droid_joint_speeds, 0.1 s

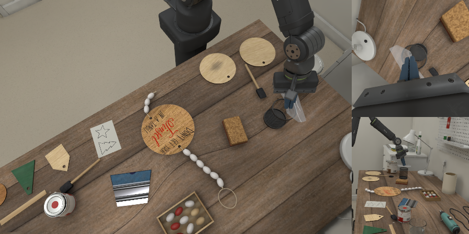R joints -1 27 100 -3 32 -135, 564 -2 136, 35 -3 -93, -63 -75 -22, 2. Camera 637 -449 811, -33 16 -93, 54 84 -5

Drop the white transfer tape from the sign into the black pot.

[-0.01, 0.11, -0.01, 0.01, 0.00, 0.01, 0.96]
